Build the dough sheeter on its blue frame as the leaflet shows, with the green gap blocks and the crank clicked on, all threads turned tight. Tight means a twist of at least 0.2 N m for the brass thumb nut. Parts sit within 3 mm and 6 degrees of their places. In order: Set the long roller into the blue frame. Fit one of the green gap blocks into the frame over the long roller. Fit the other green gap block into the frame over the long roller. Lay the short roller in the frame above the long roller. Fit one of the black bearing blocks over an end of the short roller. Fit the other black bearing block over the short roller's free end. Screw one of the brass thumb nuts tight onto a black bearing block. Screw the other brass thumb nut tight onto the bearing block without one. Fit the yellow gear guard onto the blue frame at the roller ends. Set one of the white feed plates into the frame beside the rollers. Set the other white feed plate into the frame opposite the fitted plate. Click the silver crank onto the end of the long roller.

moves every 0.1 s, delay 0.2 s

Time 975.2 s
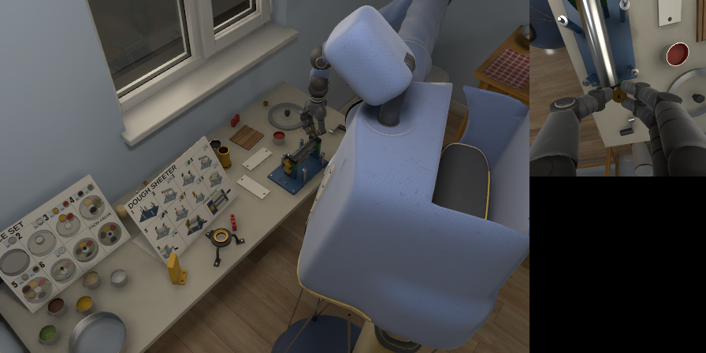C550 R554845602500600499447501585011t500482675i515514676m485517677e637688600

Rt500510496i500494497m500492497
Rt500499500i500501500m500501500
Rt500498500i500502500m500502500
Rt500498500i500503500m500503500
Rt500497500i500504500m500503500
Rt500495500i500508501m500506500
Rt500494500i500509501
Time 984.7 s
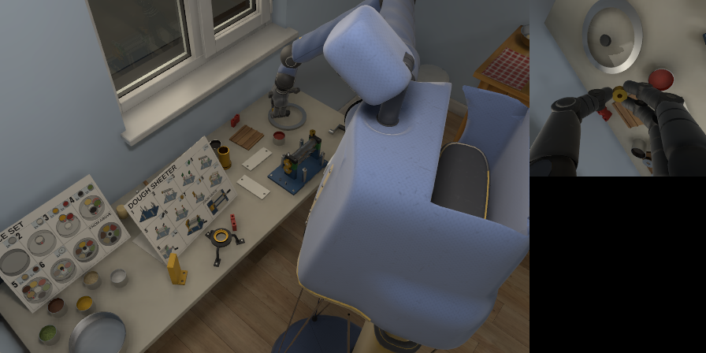C550 R515847637487593535528537412014t500481677i515518678m485518679e613697608

R505495477502479492500
R505494477502479493500
R505494477502480493500
R504494477502480492500
R504494476502479492500
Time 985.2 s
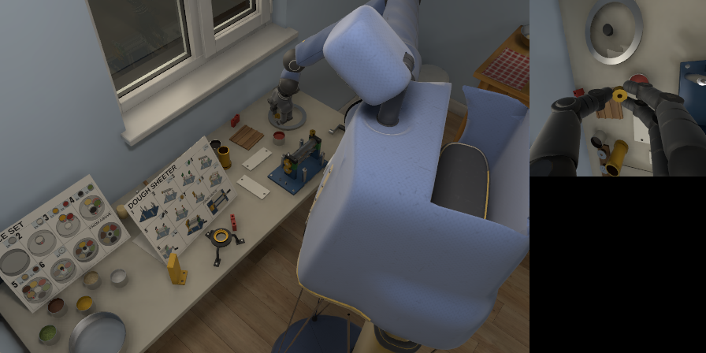C550 R517845625487593534565534432014t500481677i515518678m485518679e616697607

R504493476501479492500
R504493477501480492500
R505494477500480492500
R505494478500480492500
R505493478499480492500
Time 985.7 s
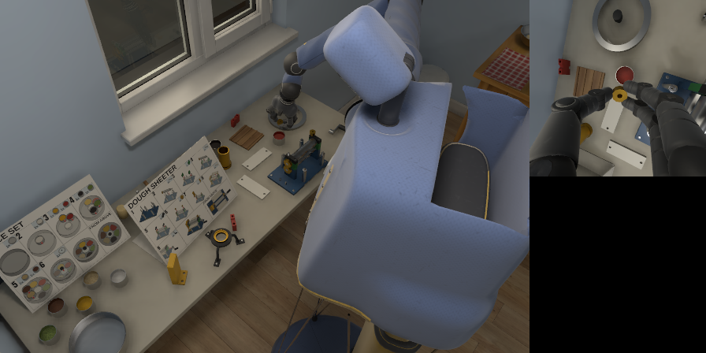C550 R519842613488594531591523464014t500481677i515518678m485518679e617696607

R504493478498480492500
R504493478498480491500
R504493478497479491500
R503493477496479492500
R504493478496480492500
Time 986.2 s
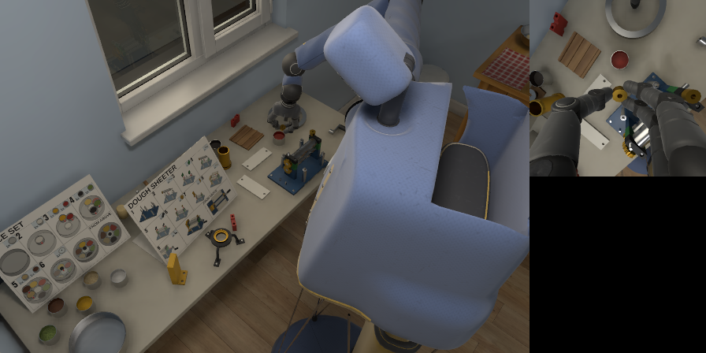C550 R522839601492597523600507503014t500481677i515518678m485518679e617696607

R504492479496480492500
R503492479495480493500
R503493479494481493500
R504493479493481493500e491499503
R504492479492480493500e491497503
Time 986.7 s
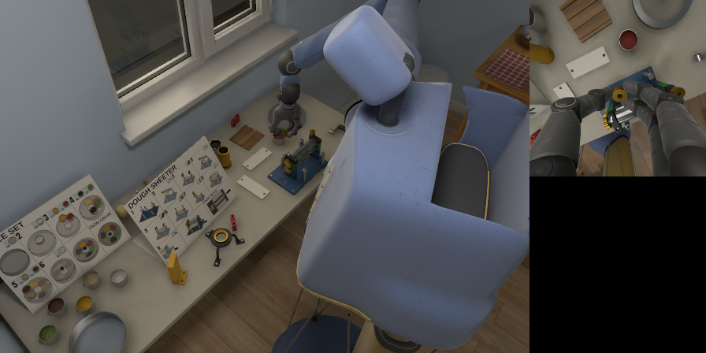C550 R523836591498599514593497537014t500481677i515518678m485518679e615696608

R503491479492479494500
R504492479492480494500
R504493479492480495500
R503495480492481496500
R503504483493484496500
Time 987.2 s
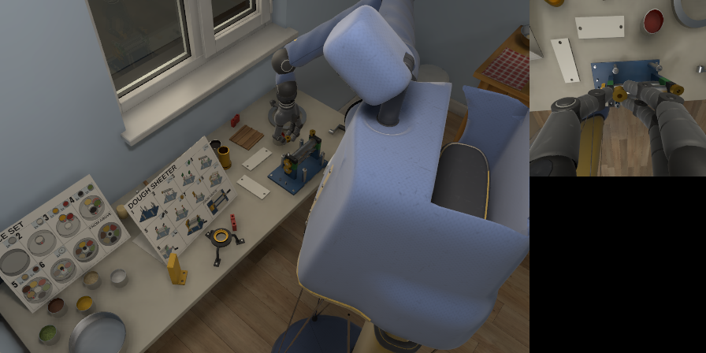C550 R526832578507600499569496572014t500481677i515518678m485518679e609696609

R502514487494488497500
R501517493497494499500
R501515497
R501508499
R501502498
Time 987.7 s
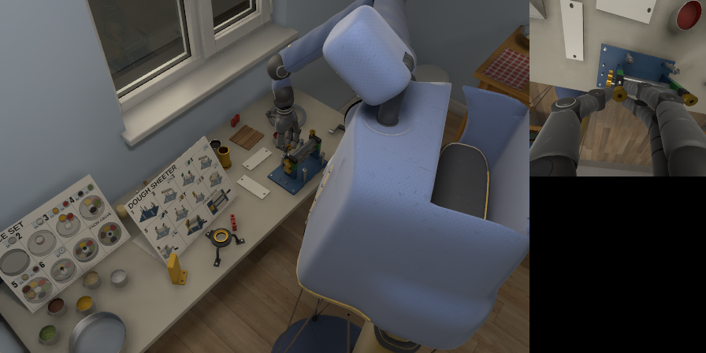C550 R527839573512599493554500584014t500481677i515518678m485517679e603698610

R501499498
hold
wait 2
R500499499
hold
R500499498
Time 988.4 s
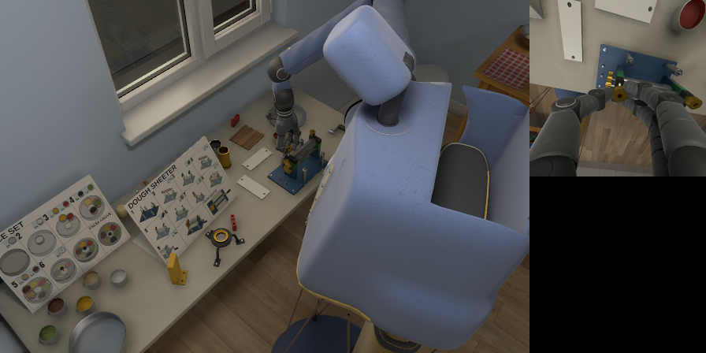C550 R527840573512599493555500584014t500481677i515518678m485517679e603698610

R500499498
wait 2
R500499499502500499500
R500500499503500498500
R500503498
R501505498501500500500
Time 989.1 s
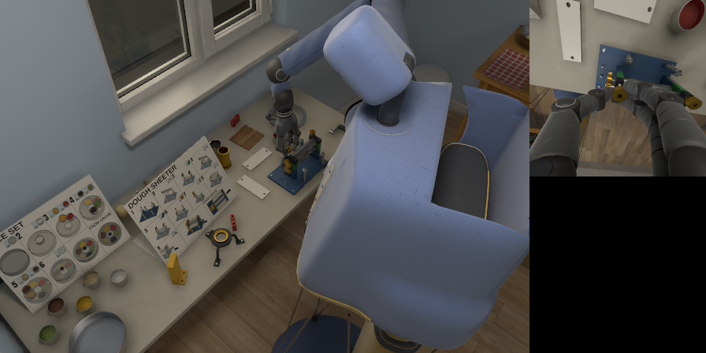C550 R526841573513599495555497584014t500481677i515518678m485517679e600698611

R501506499
R501505499
R501503498
R500500499e496498500
hold
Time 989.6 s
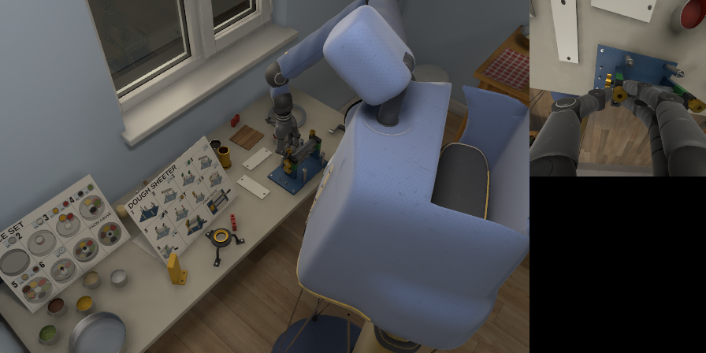C550 R527844573513599496555496584014t500481677i515518678m485517679e598699611

hold
R500500500500523500500t500506498i500496499m500493498
R500500501500546500500t500502499i500499499m500498499
R501500502500553501500t500499500i500501500m500501500
R501500502500554501500
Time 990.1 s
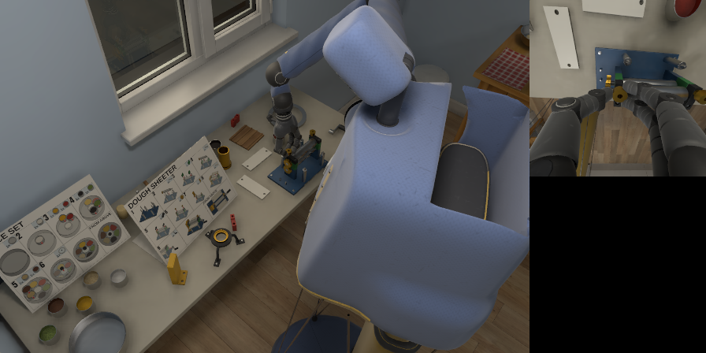C550 R526844573512599492579496561014t500481677i515518678m485518679e601699611

R501499501500554500500
R502499501500553500500
R502499500500552501500
R503498500500552501500m500498500
R503498500500551501500m500497499
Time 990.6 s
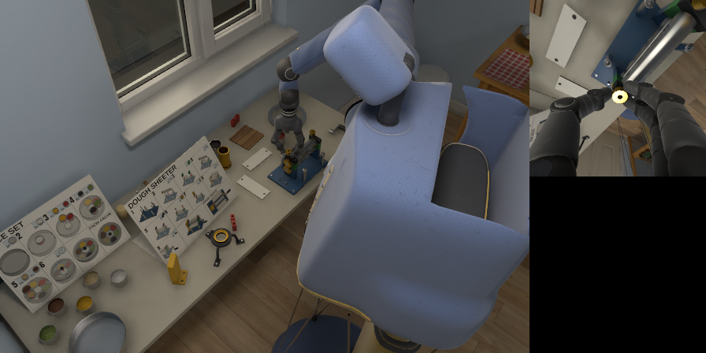C550 R527844574501599487597495475018t500480677i515519678m485520679e610698609

R502499500500550501500
R502499499500549501500t500502499m500496499
R502498499500548501500
R502498498500547501500t500501500m500495499
R502499498500546501500
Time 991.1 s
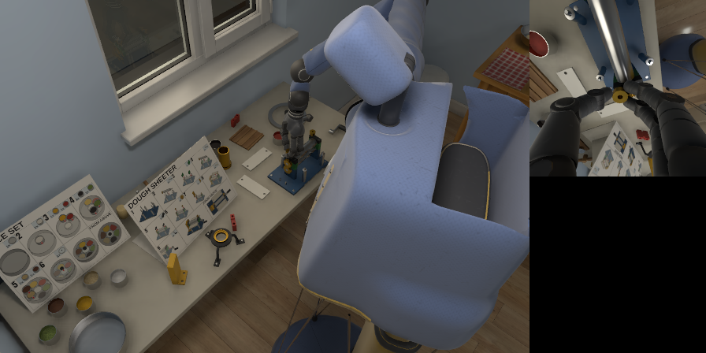C550 R527844575489599493527496404016t500481676i515519678m485520679e622695605

R502499498499545500500
R502499497499544500500i500499500
R502499497500542500500m500495498
R501499497500540500500
R501499497500540500500
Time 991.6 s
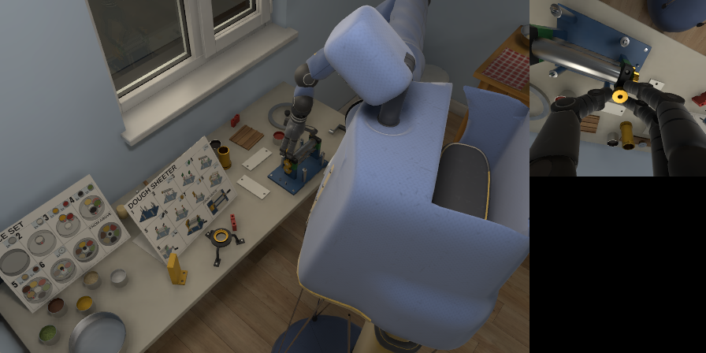C550 R528845574487599504445496416016t500480677i515519678m485519679e622695606

R501499497500540500500
R501499497500539500500
R500498497500539500500e481503506
R500499497500539500500
R499499497500545500500
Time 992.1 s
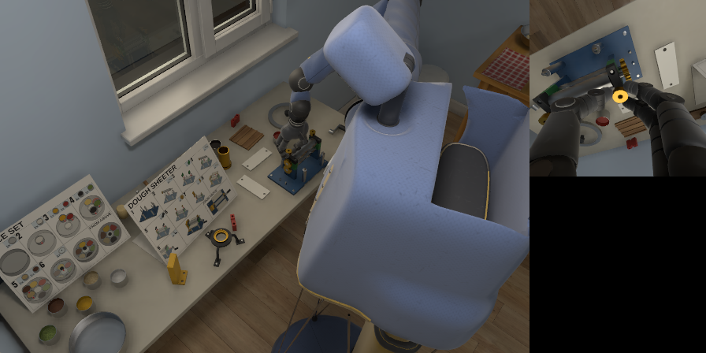C550 R528845573493599511404496471016t500480677i515519678m485519679e615698607

R499499497500544500500
R499499497500540499500e477504505
R499499497500539499500
R499498498500541500500
R499499497500543500500t500501499e485501503
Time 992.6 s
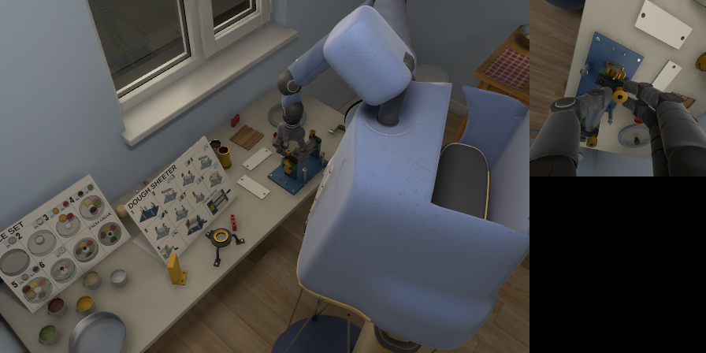C550 R528845573503599513412496548016t500480677i515519678m485518678e602700610

R499499498500540500500t500497499i500503500m500500499
R499498498500525500500t500493499i500508500m500504499
Rt500493499i500509500m500505499
Rt500496500i500505500m500505499
R501499499i500500501
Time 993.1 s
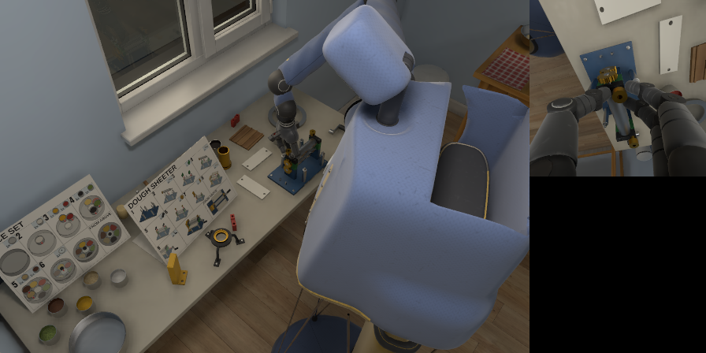C550 R527845572510599510450496587026t500474676i515525678m485521678e597701611

Rt500501500i500498500m500502500
Rt500501500m500501501
hold
hold
R501498499499500501500
R501497500497500503500
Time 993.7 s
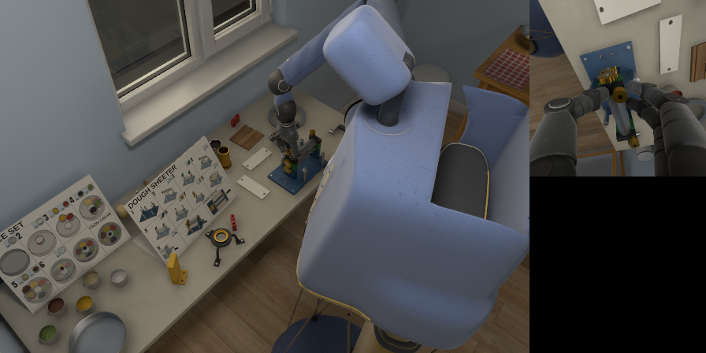C550 R527845573510599510450496587029t500474676i515525678m485525678e597701611

R501497500495500505500
R502497500494500506500
R501497501495500505500
R501497500497500504500
hold
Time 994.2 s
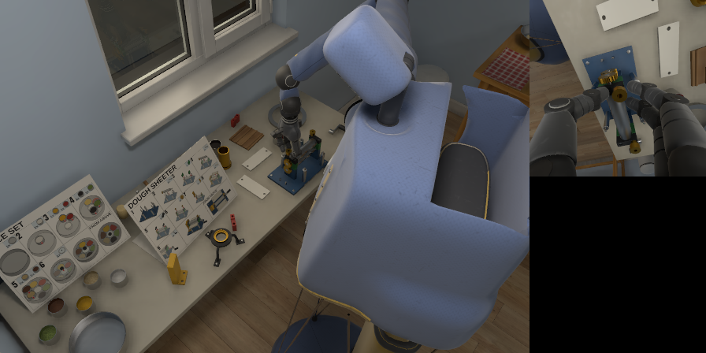C550 R528844573502600502450500587029t500474676i515525678m485525678e608698609

hold
R500499499
hold
hold
hold
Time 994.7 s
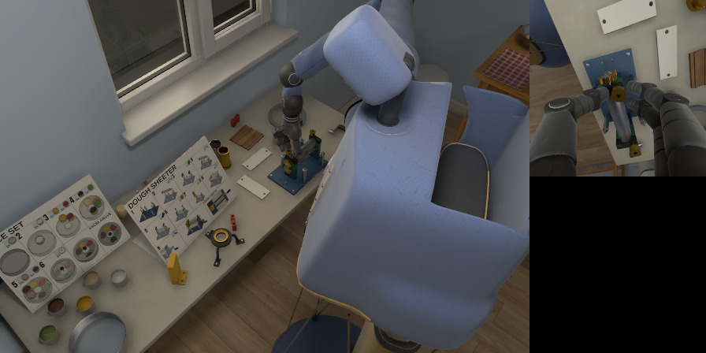C550 R528844573500600501450500587029t500474676i515525678m485525678e610698609

R501498499500480500500t500501500i500499500m500499500
R501498499500461500500t500505499i500495499m500495499
R501499499500455500500t500501500i500498500m500498500
R501499499500454499500t500506498i500494498m500494498
R501498500500454500500t500498501i500502501m500502501
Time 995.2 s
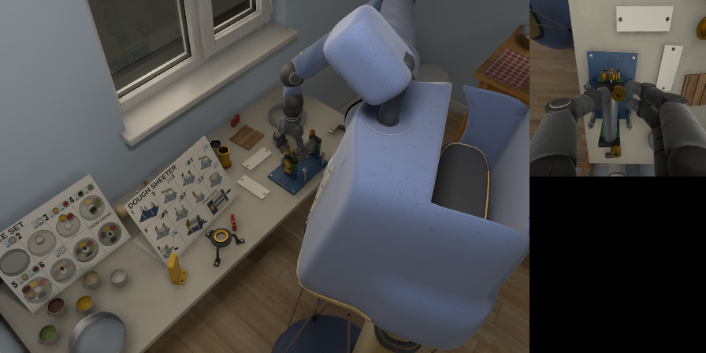C550 R528844573500600500416500555023t500477676i515522678m485522678e611698608

R500498500501454500500
R501499500501454500500i500503501m500503501
R501499499500454500500
R500498499500454500500
R499498500501454500500
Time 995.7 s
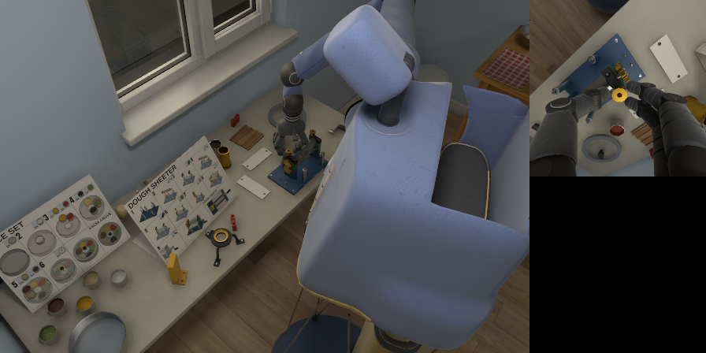C550 R528844574500600500404500470026t500475677i515523678m485523678e612698608

R500499500501454500500e499499501
R500499499501455500500
R499498499501452500500
R500498499500453499500
R499498499500454500500
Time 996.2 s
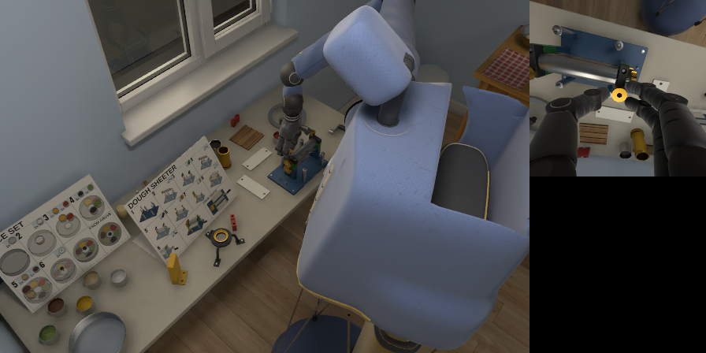C550 R528844574500600500462500408026t500475677i515523678m485523678e611698608

R499499499501454500500
R500499498501452500500
R500498498500452500500e499497501
R500498498500453500500
R499498499501451500500
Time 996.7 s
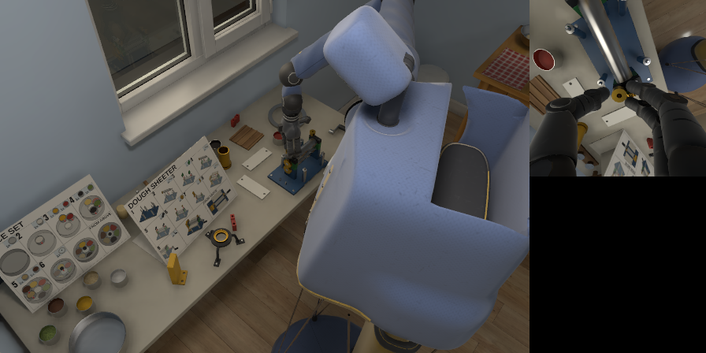C550 R527844574500600500548500412026t500475677i515523678m485523678e611698609

R501499498501451500500
R500499498500452500500
R500499498500453500500
R500499498501453500500
R501498497501452500500
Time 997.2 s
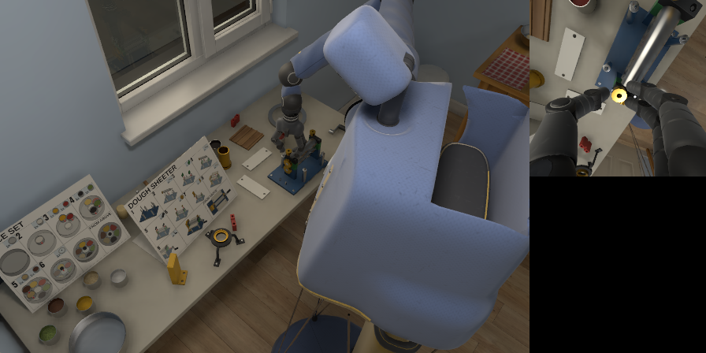C550 R527844574500600500597500476026t500475677i515523678m485523678e610698609

R501498497500452500500
R501498498500453500500
R501499498501453500500e500498501
R501499498501454500500
R500498498500453500500t500505500i500495500m500495500
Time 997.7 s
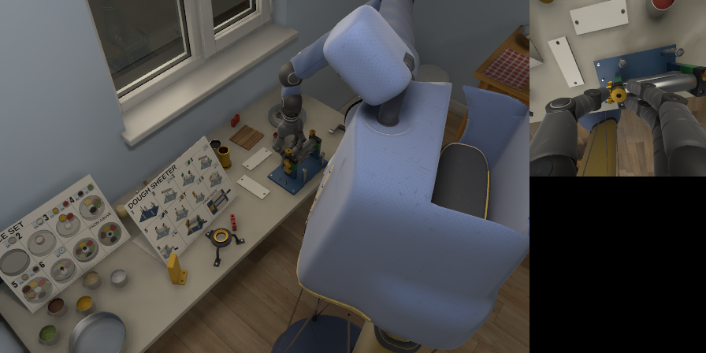C550 R527844573500600500573500569026t500475677i515523678m485523678e610698609

R502498498500454500500
R502498499500458500500t500502500i500499500m500499500
R502499499500473500500t500504499i500497499m500497499
Rt500508497i500494498m500494498
Rt500514494i500489496m500489496
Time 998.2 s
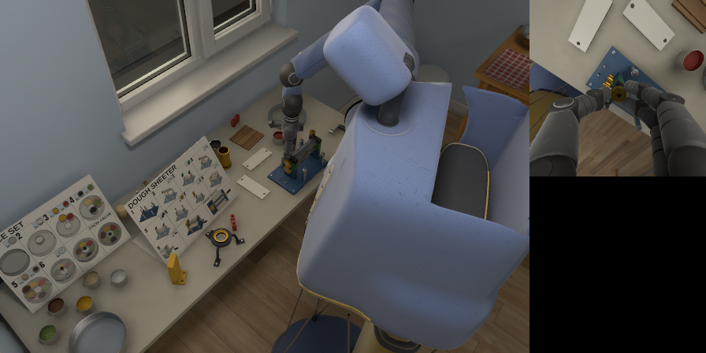C550 R527844573500600500505500600019t500479677i515520678m485520678e611698609

R500498499t500514495i500490497m500490497
R500498499501504500500m500493497
R500498499500520500500t500512496i500492498m500493498
R500498499500537500500t500511496i500494498m500494498
R500498500500546500500t500509497m500495499
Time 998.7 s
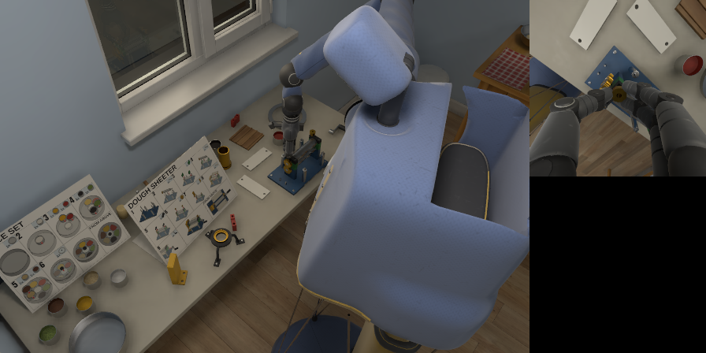C550 R527844573500600500517500599013t500481676i515516677m485516677e610698609

R499498500500547500500t500507497i500496498m500496499e498498501
R499498500500547500500t500506498i500497499m500498499
R500498500500547500500t500505498i500498499m500498499
R500498500500547500500t500504498m500498499
R501499500500547500500
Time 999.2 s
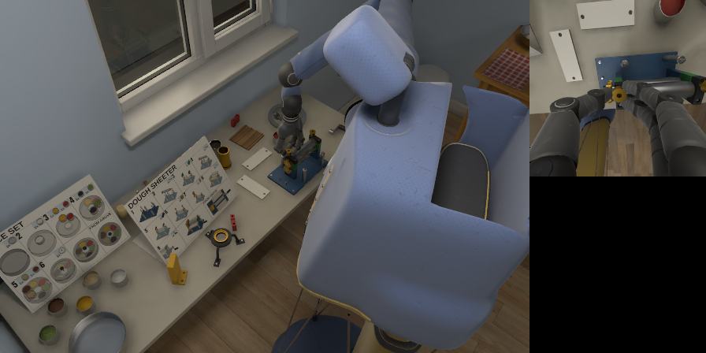C550 R527844573500600500587500550014t500481676i515517677m485517677e609698609

R500498500500547501500t500505498
R501498500500547501500t500507498i500496499m500496499
R501498500500547500500t500509497i500495498m500495498
R501498500500547500500m500494498
R501499500500546500500i500494498
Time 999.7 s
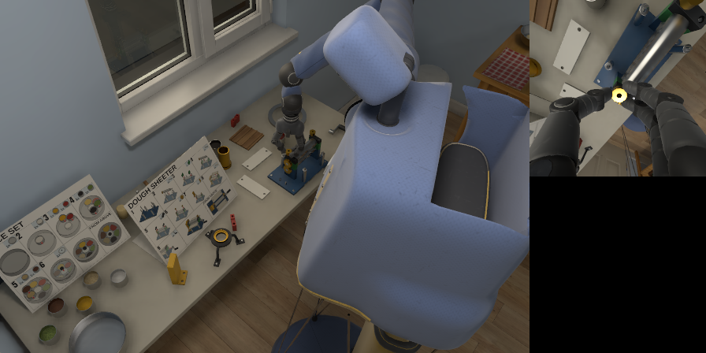C550 R527844574500600500593500463014t500481676i515517677m485517677e610698609

R502498500500547500500t500507498i500495499m500495499e500497501
R502498499500547500500i500496499
R502498499500550500500t500506498m500496499
R502499499500548500500t500505498i500497499m500497499
R502499499500547500500t500503498i500498499m500498499
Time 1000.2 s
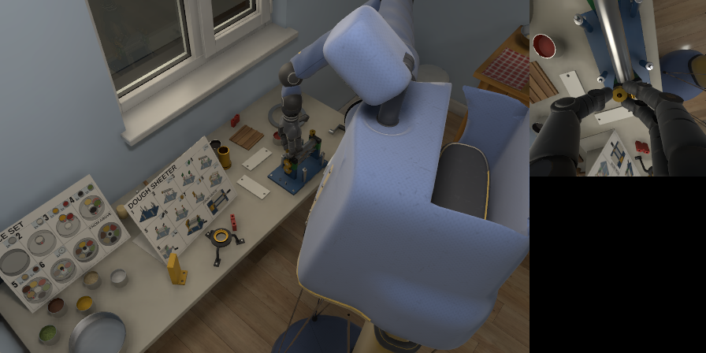C550 R527844574500600500530500405013t500481676i515517677m485517678e610698609

R502498499500547500500t500502499i500499500m500499500
R502499498500546501500i500499500
R501499498500547501500t500503499i500497499m500497499
R501498498499547500500t500505499m500496499
R501499498499546500500
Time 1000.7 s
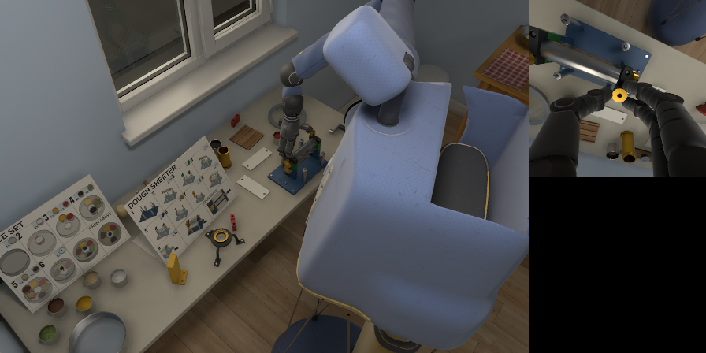C550 R528844574500600500452500412015t500481676i515518678m485518678e611698608

R501499498500547500500
R501498498500547500500t500503499m500497499
R500499498500547500500t500502499i500498500m500498499
R500499498500547500500t500501499i500499500e499498502
R500499498500546500500m500499500
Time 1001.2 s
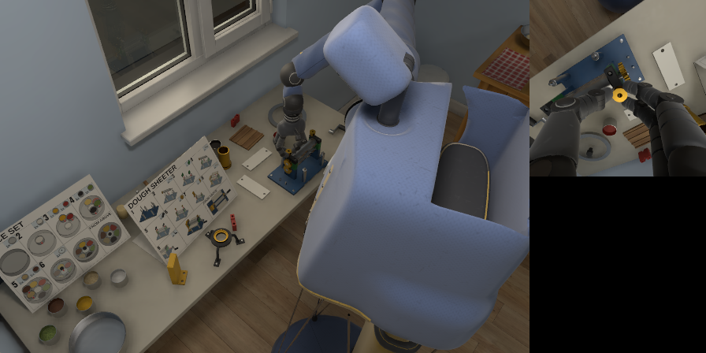C550 R528844574500600500400500492014t500481676i515517678m485517678e611698608

R500499498500550501500t500501500
R500499498500549501500t500504499i500498499m500498499
R500498498500547500500t500505498m500497498
R500499498499546500500t500505499m500497499
R500499498500536500500t500504499
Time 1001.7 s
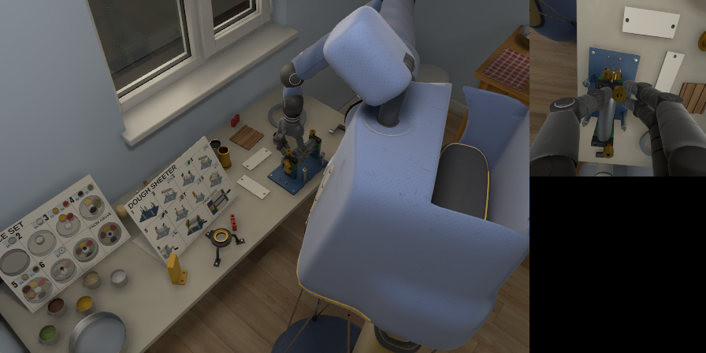C550 R528844573500600500431500573015t500480676i515517678m485517677e611698608

R500498499500517500500t500505498i500496499m500496499
R500499499500505500500t500503499i500498499m500498499
Rt500500499i500501500m500500499
R501498499500489500500t500499500i500502500m500502500
R501498499500470500500t500497500i500503500m500503500
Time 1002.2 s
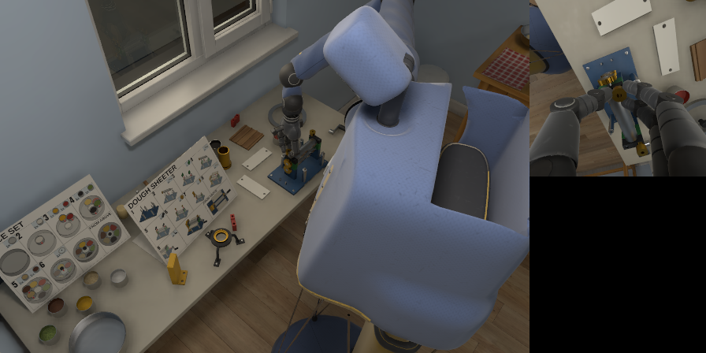C550 R528844573501600500459500591015t500480676i515518677m485517677e611698609

R501499499501458500500t500496500i500504500m500504500
R501499500501454500500t500497500e500497501
R501498500500453500500
R500498499500454500500
R502499499500453500500i500501500m500502501
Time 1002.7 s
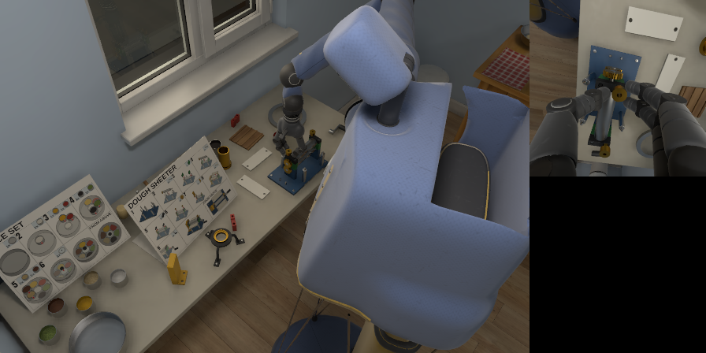C550 R528844574500600500408500540023t500476676i515522678m485521677e611698609

R501498500501453500500t500499500
R500498500501453500500
R500499499500453500500i500501500
R500499499500454500500m500501500
R500498500501454500500
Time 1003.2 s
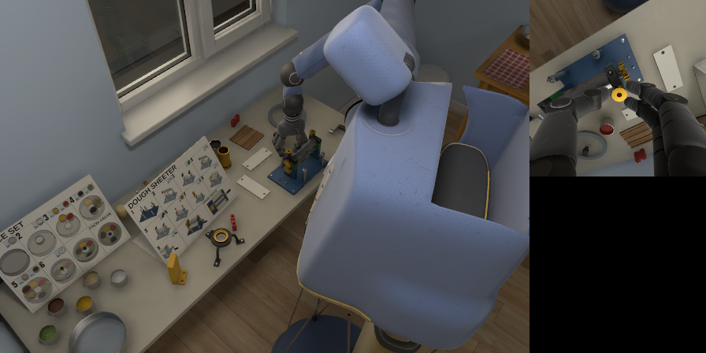C550 R528844574500600500412500453025t500475676i515523678m485523678e611698608

R500498500501453500500
R500499499501453500500
R499499499501453500500e498499501
R499498499500453500500
R499498499500453500500
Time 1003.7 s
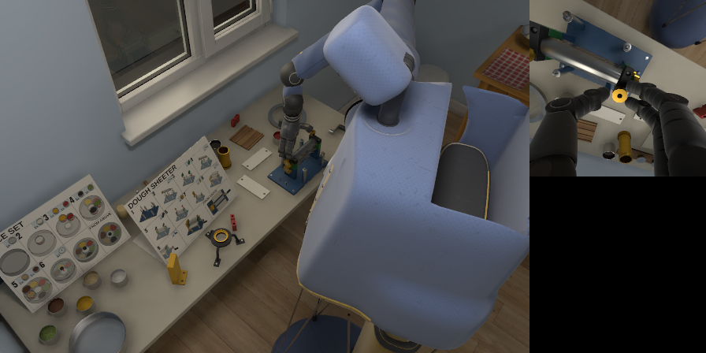C550 R528844574500600500481500402026t500475676i515524678m485524678e611698608

R501499498501454499500
R500498498501454500500
R499498498501453500500
R500499498501453500500e498498501
R500499498500454500500
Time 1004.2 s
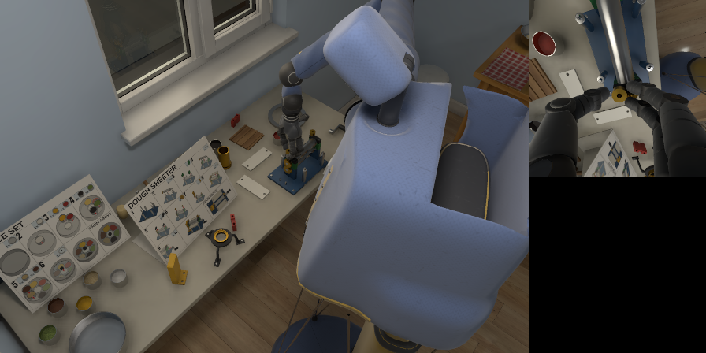C550 R527844574500600500565500424026t500475676i515524678m485524678e611698609

R499498498500454500500
R501499498500453500500
R501499498501453500500
R501498498501454500500
R500498497500454500500
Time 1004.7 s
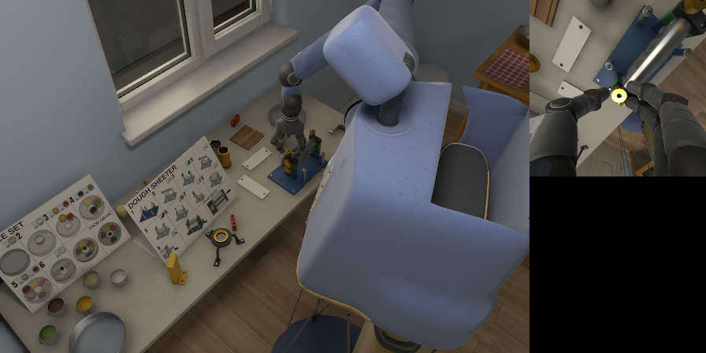C550 R527845574500600500600500503026t500475676i515524678m485524678e610698609

R501498497500453500500
R501499498501453500500
R501499498501454500500e499498501
R501498498500454500500t500505500i500496500m500495500
R501498499500451500500
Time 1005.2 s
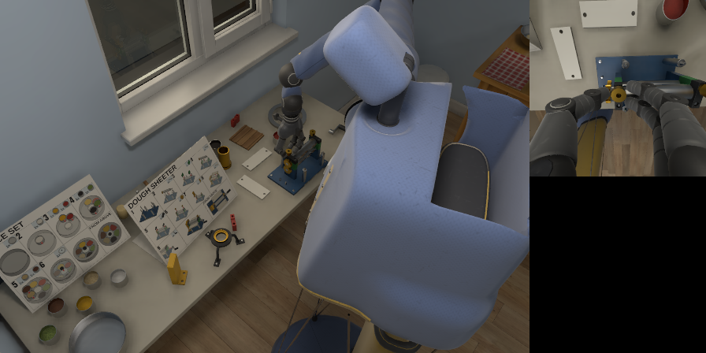C550 R527845573500600500562500578026t500475676i515524678m485524678e610698609

R502499498500455500500t500505500i500496500m500495500
R501499498500473500500t500501500i500499500m500499500
R501498499t500505498i500497499m500497499
R501498499501499500500t500510496i500493498m500493497
Rt500509497i500494498m500494498
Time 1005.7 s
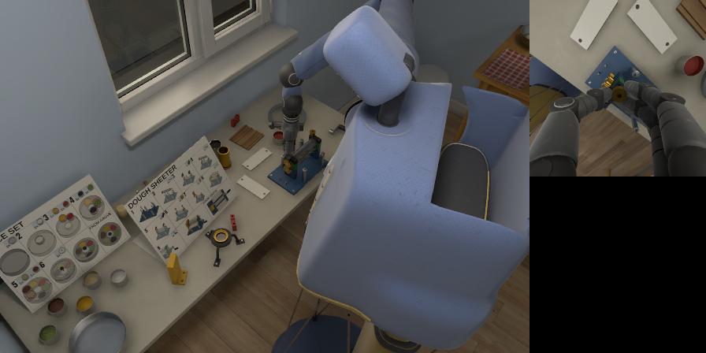C550 R527844573500600500505500600018t500479677i515520678m485519678e610698609

Rt500507498i500497499m500497499
R500498499500503500500t500508497i500496499m500496499
R500498499500520500500t500509496i500495498m500495498
R500498500500538500500t500510496m500494498
R499498500500545500500t500511496i500493498m500493498
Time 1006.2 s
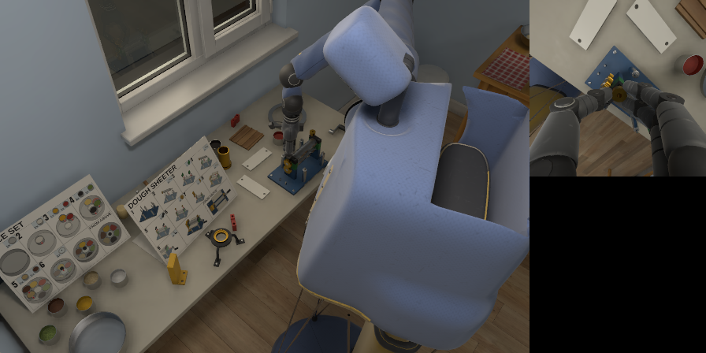C550 R527844573500600500518500598014t500481676i515517677m485517677e610698609

R500498500500547500500
R500498500500547501500
R500498500500547501500i500494498m500495498e501496501
R500498500500547500500t500509497i500495499
R500498500499550500500t500508497i500496499m500496499
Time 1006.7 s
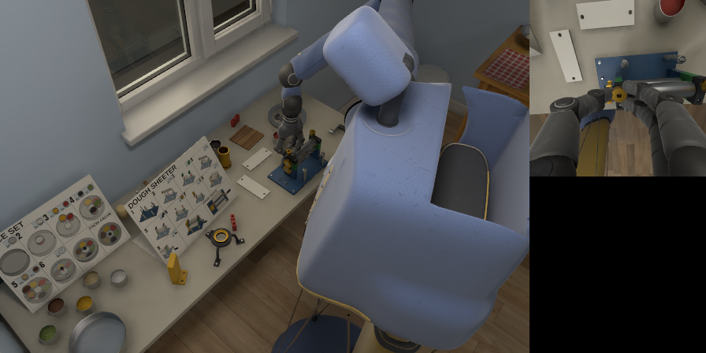C550 R527844573500600500586500552013t500481676i515517677m485516677e610698609

R501498500500549500500m500497499
R501498501500547500500t500506498i500497499
R501498500500546500500m500498499
R501498500500547500500t500505498i500498499
R502499500500547500500
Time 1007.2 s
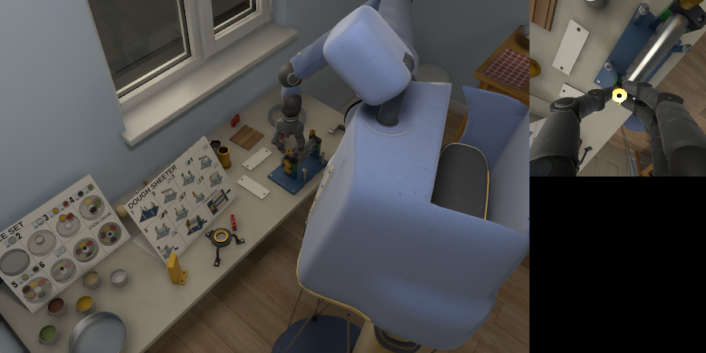C550 R527844574500600500593500463014t500481676i515517678m485517677e609698609

R502498500500546501500
R502498499500546501500
R502499499500547500500t500506498i500496499m500496499
R501498499500546500500t500507498m500495499
R501498498500546500500i500496498
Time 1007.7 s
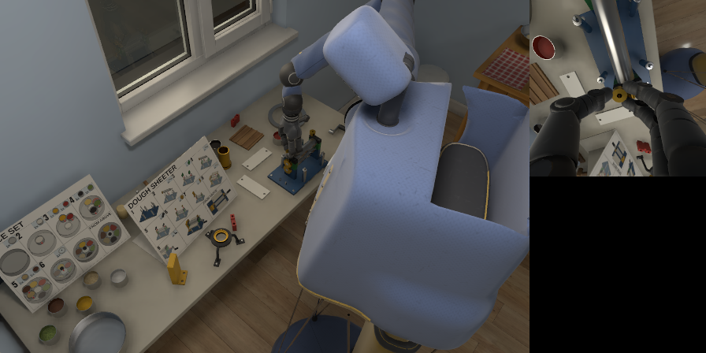C550 R527845574500600500529500404014t500481676i515517677m485518677e611698609

R501499498499547500500
R501499498499546500500t500505498i500497499m500496499e500498501
R501498498500546500500t500504498i500498499m500497499
R501498498500548500500i500498500
R501499498500547500500
